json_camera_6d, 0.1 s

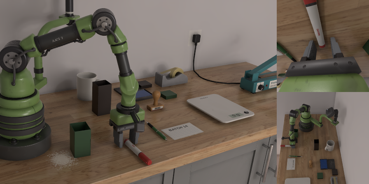R -38 150 1129, -6 92 38, -85 15 -50, 44. Camera 580, 6 -92 -38
{"arm": {"position": [-0.038, 0.150, 1.129], "rotation": [0.521, 0.354, -0.777, -0.851, 0.148, -0.503], "gripper": 0.044}}

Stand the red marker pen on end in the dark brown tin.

{"arm": {"position": [-0.039, 0.150, 1.129], "rotation": [0.513, 0.356, -0.781, -0.856, 0.144, -0.496], "gripper": 0.011}}
